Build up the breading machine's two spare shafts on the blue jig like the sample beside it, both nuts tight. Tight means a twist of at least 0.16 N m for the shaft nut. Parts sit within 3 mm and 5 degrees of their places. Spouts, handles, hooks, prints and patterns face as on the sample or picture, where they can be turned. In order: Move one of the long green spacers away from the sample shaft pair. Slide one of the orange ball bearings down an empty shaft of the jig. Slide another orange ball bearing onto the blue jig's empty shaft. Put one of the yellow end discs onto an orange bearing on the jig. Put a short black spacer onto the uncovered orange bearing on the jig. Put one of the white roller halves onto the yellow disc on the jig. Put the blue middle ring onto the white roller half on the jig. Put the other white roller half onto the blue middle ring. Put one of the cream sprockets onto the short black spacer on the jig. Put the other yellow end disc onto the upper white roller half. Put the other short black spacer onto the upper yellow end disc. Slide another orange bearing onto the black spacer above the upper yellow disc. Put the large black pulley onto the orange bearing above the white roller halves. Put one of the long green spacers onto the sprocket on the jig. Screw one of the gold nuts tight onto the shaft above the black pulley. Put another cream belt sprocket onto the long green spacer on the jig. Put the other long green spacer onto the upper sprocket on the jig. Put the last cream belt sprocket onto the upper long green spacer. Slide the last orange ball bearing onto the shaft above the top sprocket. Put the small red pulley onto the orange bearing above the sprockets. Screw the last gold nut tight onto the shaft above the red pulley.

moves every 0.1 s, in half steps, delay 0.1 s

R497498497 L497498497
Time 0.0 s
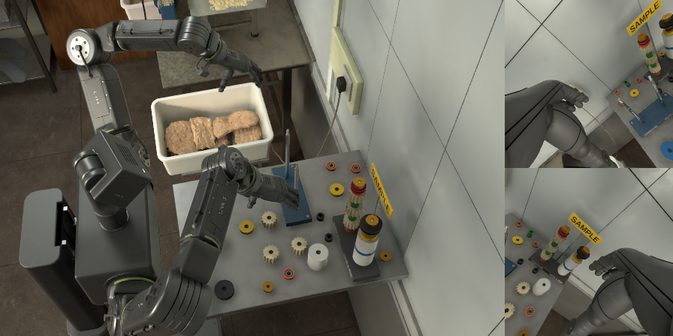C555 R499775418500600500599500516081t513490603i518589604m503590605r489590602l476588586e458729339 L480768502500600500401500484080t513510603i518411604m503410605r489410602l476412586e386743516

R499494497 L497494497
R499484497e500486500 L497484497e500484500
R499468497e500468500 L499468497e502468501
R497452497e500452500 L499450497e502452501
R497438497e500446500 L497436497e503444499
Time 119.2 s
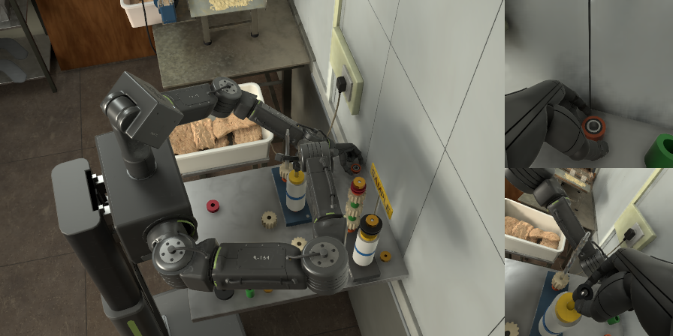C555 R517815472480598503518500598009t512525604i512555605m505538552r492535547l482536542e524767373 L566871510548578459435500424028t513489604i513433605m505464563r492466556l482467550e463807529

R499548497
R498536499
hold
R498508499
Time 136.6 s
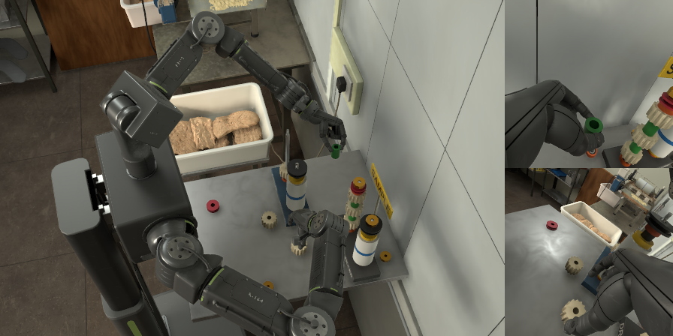C555 R512844429483598494464499593045t512500604i513578606m505537562r492534556l482533550e513786341 L542815492517559421402501480009t513477604i513447605m506463554r492466549l482466543e452753544

R428578412508462481500 L395398524499526502500m500499499r500499499l500499499e396444527
R430572417508464481500 L387420527501526503500e385480537
R436566424509468484500 L387438527501524503500e385506539
R447558435507474488500 L397460525501520503500e397524536
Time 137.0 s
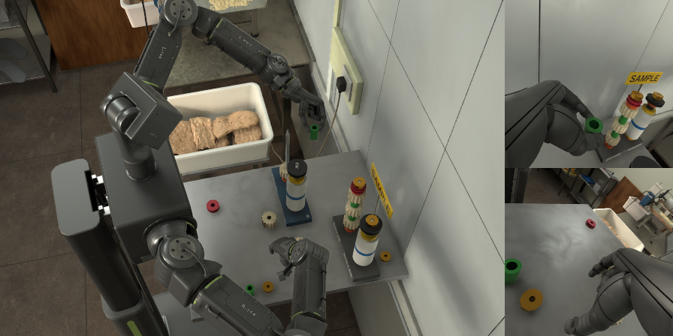C555 R500858414496600498444500583045t512500604i513578606m505537562r492534556l482533550e505788331 L523799497505559419400501494010t513477604i513447605m506462553r492466548l482465543e433746549

R458552448506478492500 L410478519501516503500r499499499e412534529
R471542464505484493500 L431492515501512503500e433534522
R483534478 L451500510e453530515
R492522488 L470502505e473520508
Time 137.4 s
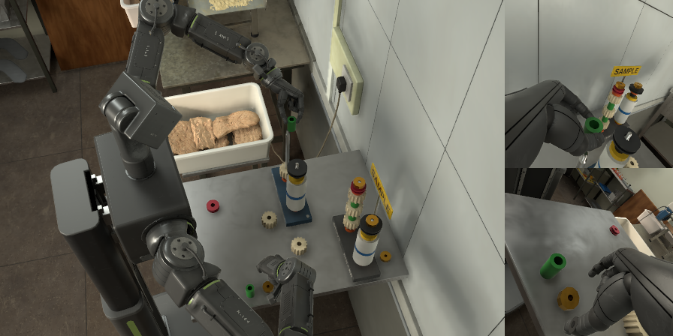C555 R495864409500600500437500578045t512500604i513578606m505537562r492534556l482533550e500789326 L512798499500559419400500500010t513477604i513447605m506462553r491465547l482465542e420751553

L486502503500502500500e488510504
L494500500
hold
R498498499
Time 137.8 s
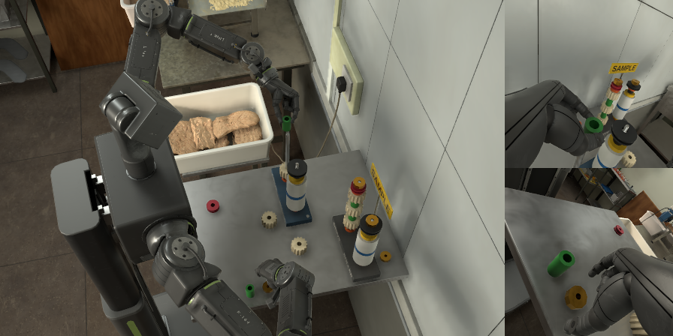C555 R495866408500600500437500578045t512500604i513578606m505537562r492534556l482533550e500790326 L511798500499559419400500501010t513477604i513447605m506462553r491465547l482465542e419753554

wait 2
Rt500503500i499498500 L498502499
R498500499t500509500i499492500 L499506502
R498508499t500502500i500499500 L499510502
R497516501t501507500i501494500m500500499r500500499l500500499 L497516501
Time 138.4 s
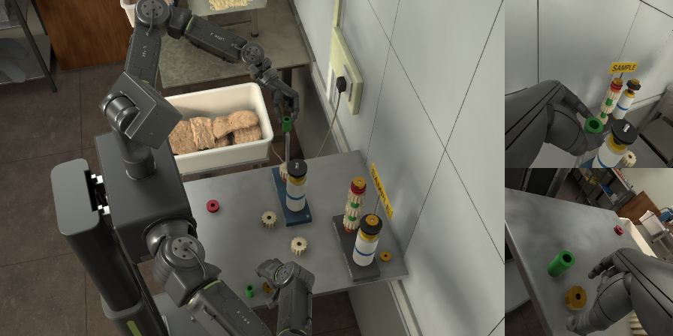C555 R495866408500600500437500578037t512506604i512573606m505537562r492534556l482533550e500790326 L511799500499559419400500501010t513477604i513447605m506462553r491465547l482465542e419753554

R497522501t500503500i500497500m500500501r499500500l500499500 L498522499
R498522499t500504500l500499500 L498528499
R498518499t500499500 L498536499
R498512499t500505500i500494500m500500499r500500499l500501499 L498544499
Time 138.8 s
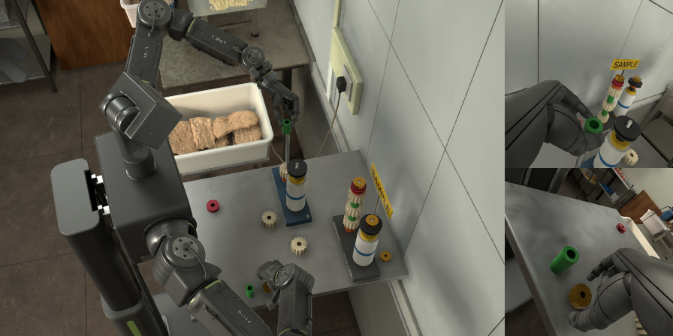C555 R495870408500600500437500578032t513509604i512570606m505537563r491534555l482532550e501792327 L511804500499559419400500501010t513477604i513447605m506462553r491465547l482465542e420755554

Rt500501500i500499500m500500499r501500500l500501500 L498562499
Rt500503500i500497500 L496584498
Rt500500501i500500499 L496610498
Rt500501500 L496628498
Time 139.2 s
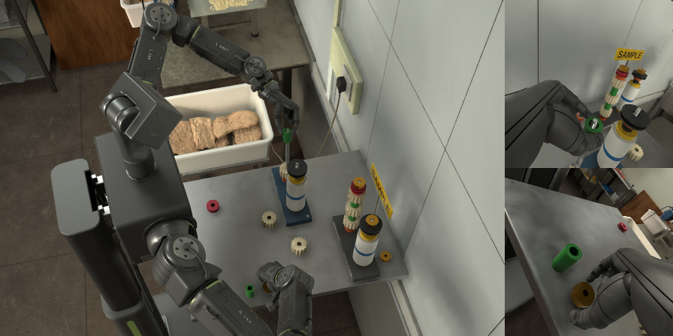C555 R495870408500600500437500578028t513511605i512567605m505537562r492534555l482533550e501792328 L511816500499559419400500501009t513477604i513447605m506462553r491465547l482465542e423762556

Rt500499500i500501500 L496634498
Rt500500499 L496630498
L496612498
L496588498
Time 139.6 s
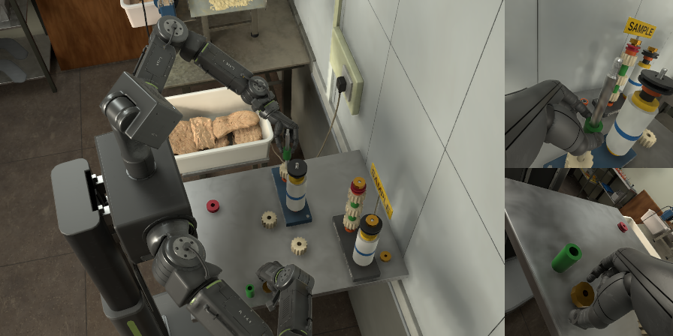C555 R495870409500600500437500578029t513511604i512568605m505537562r492534555l482533550e501792328 L511837500499559419400500501009t513476604i513447605m506462553r491465547l482465542e428775556

L496562498
L496538498
L496520498
hold
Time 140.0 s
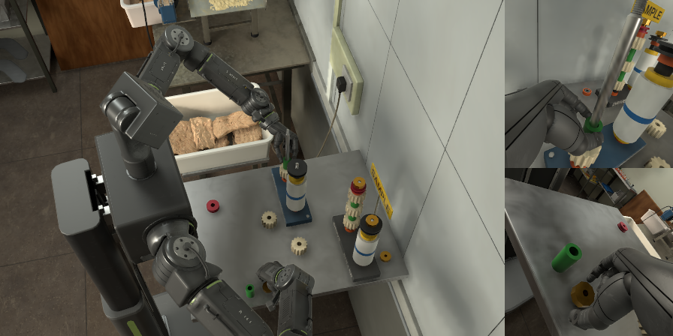C555 R495870408500600500437500578029t513511604i512568605m505537562r492534555l482533550e501792328 L511845500499559419400500501009t513476604i513446605m506462553r491465547l482465542e429780555

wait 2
R498500499t500503501i500497500 Lt501490498i502512497r500499500
Rt500508501i500492500 L498498499t500497499i500504499
R498502499t500512500i500488500 Lt500501500i500499500r500501500
Rt500503500i500497500 L497496503t500501500i500499500r500501500
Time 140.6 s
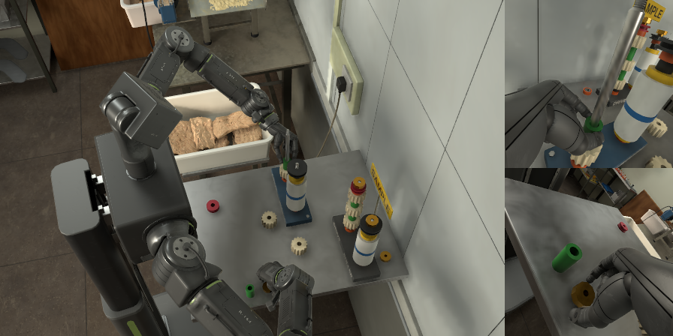C555 R495870408500600500437500578021t513516605i512563605m505537562r492534555l482533550e501792328 L511845500499559419400500501010t513477604i513445606m506462553r491464547l482465542e429780555

R498500499t500508498i501492498m500500499r499500499l500500499 L495494517t500502500i500499500
R498496499t501513497i502487497m500500497r500500497l500500498 L488490534t500502500i500498500
R497482501t501515496i502485496l501500498 L468492547504498500500t500506500i500494499m500500501r500500501l500500501
R500464506m500500497l501500498 L445498551509496499500t500511500i500488499m500501504r500501503l501502502
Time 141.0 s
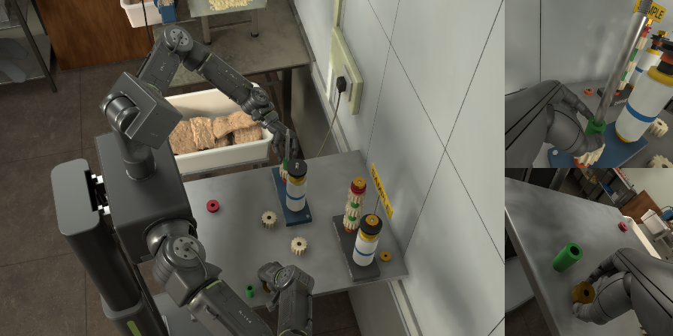C555 R495870408500600500437500578015t513520604i513559605m506537560r492534553l482533549e501792327 L510845503499559419400500501014t513479604i512443606m506462553r491465547l482465542e427779556

R502440522500502500500t501515496i502486496m500500497r500500498l501501498 L421506535515496500500t500516501i500484500m500502506r500499504l500501503
R506422539500506500500i502485496r500500498l500500498 L411514511517496501500m500501506r500501505l500501505
R511410558500510500500m500500497r500500498l500500498 L414520471520498499500m499500505l500501504
R515402573500512500500r500500498l500500498 L426524437522500500500i500498500r500500502l501501503
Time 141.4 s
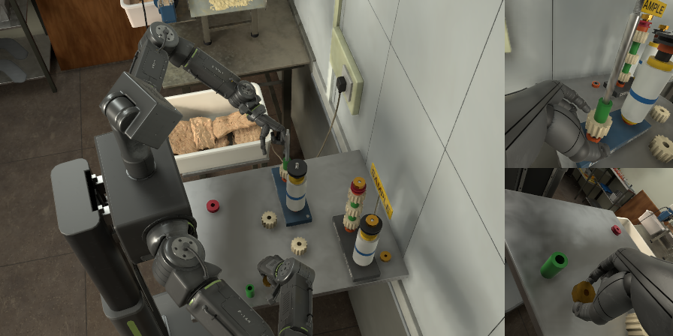C555 R496861412500600500438500579014t513521604i513559605m506537557r492534551l482534546e503789328 L498846508501565424400500498036t513494605i512427605m506464560r492466552l482466547e414777557

R518400583500514500500 L444532406522502500500m500500502r500500502l501501502
R521398586500514500500m500500498r499500498l500500498e552470558 L460542386522502500500
R521398586500514500500 L480550375522502500500r500500502l500500501
R521396586500514500500 L495554375522502500500e613530488
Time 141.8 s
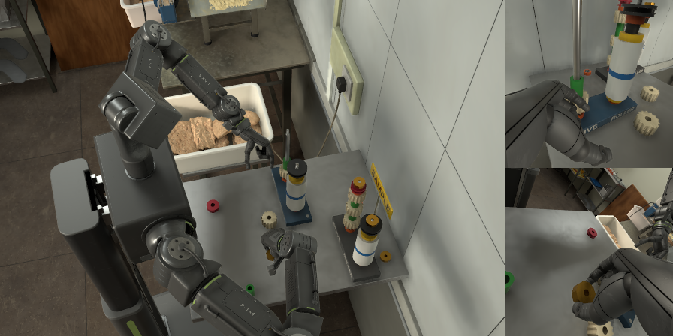C555 R499845426500600499444500583014t513521604i513559605m506537554r492534549l482534544e511785337 L489852494501574433400500499039t513496605i512426605m505464562r492466554l482468549e419777557

R518396587502514501500m500501499r500501499l500501499 L513544380522502500500e626540476
R516394587503514499500 L525532387519502501500e628540466
R514394588503514499500 L531518403517502501500e612536464
R514396588501516498500 L533510420513502499500e592528464
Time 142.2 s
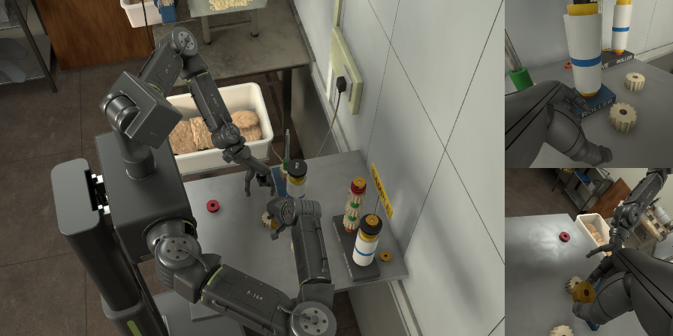C555 R503828440500600500451500587015t513521604i513559605m506538553r492534548l482535543e518778349 L492860475500582442400500500039t513496605i512426605m505464562r492466555l482467550e439783552

R519400590500516500500 L527508444509502499500e565526468
R527406593500516500500 L517510464e544518477
R537424593502516501500r500501499 L508508480503500499500e525512486
R545444590503516499500 Le511506494
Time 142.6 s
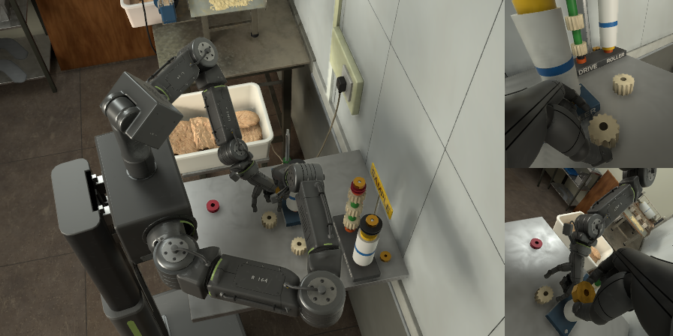C555 R507811455500600499459501591015t513521604i513559605m506538553r492534548l482535543e523770363 L496862466499584446400500501039t513496605i512426605m505464562r492466555l482467550e448786548

R545468579503512499500
R542486567503510499500
R532500550 L498500499
R521506534
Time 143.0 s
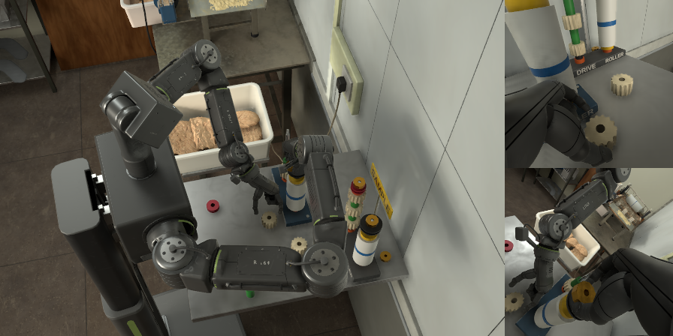C555 R514806469500600500466500594015t513521604i513559605m506538553r492535547l482535543e525768374 L496862465500585447400500501039t513496605i512426605m505464562r492466555l482467550e448786548

R510506517501502498500
R504504506
hold
hold
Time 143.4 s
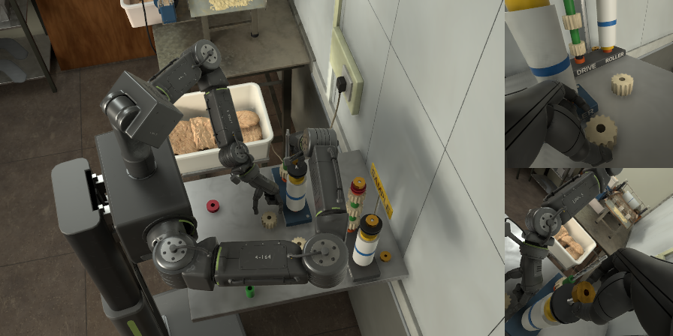C555 R516807472500600500467500594015t513521604i513559605m506538553r492535547l482535543e525769377 L496862466500585447400500501039t513496605i512426605m505464562r492466555l482467550e448786548

hold
R499500497
R499502497
R499506497
R499510497
R499512497
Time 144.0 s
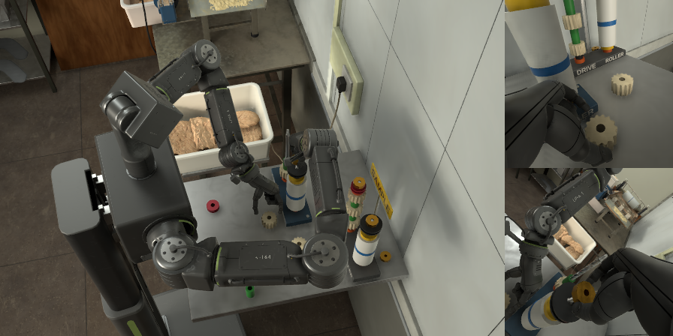C555 R516808472500600500467500594015t513521604i513559605m506538553r492535547l482535543e525769377 L496862466500585447400500501039t513496605i512426605m505464562r492466555l482467550e448786548

R499512497
R499512497
R497512497
R497512497
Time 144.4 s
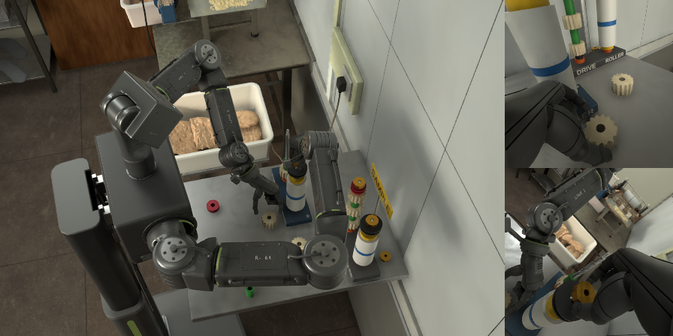C555 R517810472500600500467500594015t513521604i513559605m506538553r492535547l482535543e525771377 L496862466500585447400500501039t513496605i512426605m505464562r492466555l482467550e448786548

R496512498
R498508499
R498504499
hold
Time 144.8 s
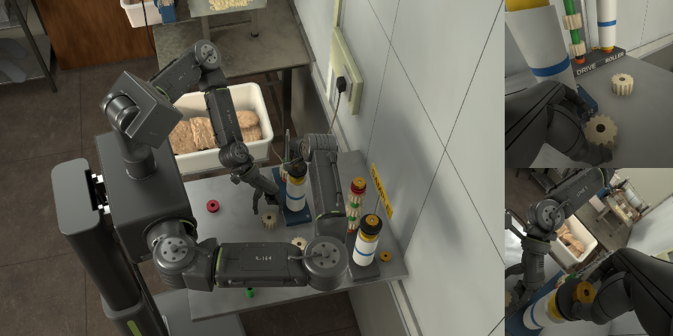C555 R516812472500600500467500594015t513521604i513559605m506538553r492535547l482535543e525772377 L496862465500585447400500501039t513496605i512426605m505464562r492466555l482467550e448786548

hold
R494498493t500507499i501493499
R496496490t500501500i500500501
R512496486500498500500t500499500i500501500
R534496481500496500500t501498500i500501500
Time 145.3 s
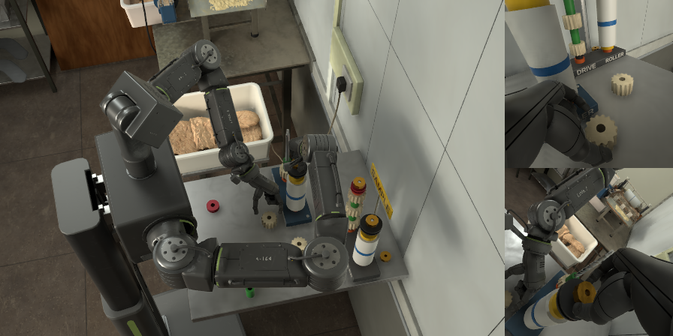C555 R517811471500600500466500594017t512521604i512562606m506538553r492535547l482535543e525772376 L496862466500585447400500501039t513496605i512426605m505464562r492466555l482467550e448786548

R544498471500496500500t500497500i500500499
R545498460500494500500t500496500i500498499
R523500449t500494500i501498499m500499503r500500502l500500502e495502459
R500500446500494500500t500494500m500499506r500499503l500499503
